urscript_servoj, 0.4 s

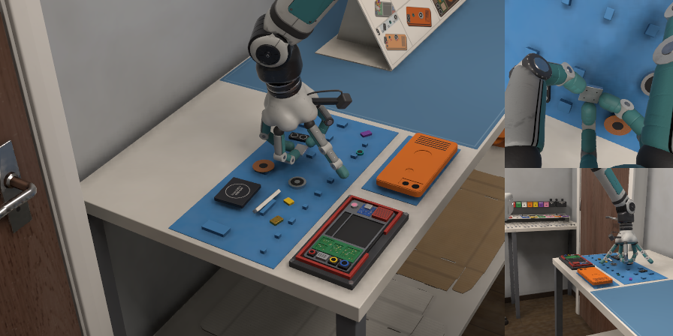R joints -16 63 77 -19 45 -34, 658 117 25, 0 -24 -97, 43 88 -21, 23, tips 0 -19 132, 108 -35 134, 12 16 133, -12 16 133, -106 -35 135. Torso joints 818. Base. Camera -211 1068 874, 60 -57 -57, -72 -69 -6
servoj([-0.2854, 1.1047, 1.3434, -0.3246, 0.7884, -0.5961])
rq_move(219)
set_thumb([0.000, -0.019, 0.132])
set_index([0.108, -0.035, 0.134])
set_middle([0.012, 0.016, 0.133])
set_ring([-0.012, 0.016, 0.133])
set_little([-0.106, -0.035, 0.135])
set_torso([0.818])
set_base([0.000, 0.000, 0.0000])

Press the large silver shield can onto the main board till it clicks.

servoj([-0.3121, 1.0394, 1.4469, -0.3029, 0.7459, -0.5778])
rq_move(223)
set_thumb([0.000, -0.018, 0.132])
set_index([0.110, -0.035, 0.132])
set_middle([0.011, 0.015, 0.132])
set_ring([-0.011, 0.015, 0.132])
set_little([-0.109, -0.036, 0.132])
